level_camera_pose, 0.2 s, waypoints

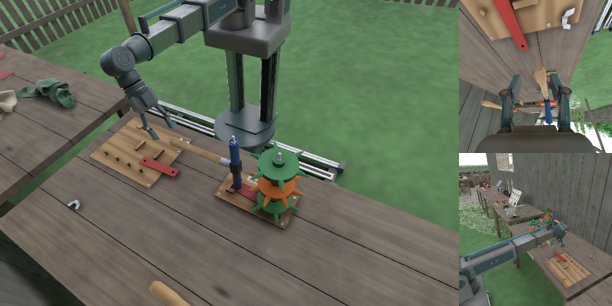R -252 542 565, 35 89 -29, 64 0 77, 53. Base. Camera 1465, -6 76 64, 100 7 0
R437636391535589471564500577053 B500500500

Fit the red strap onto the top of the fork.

R425649389533592481550500587053
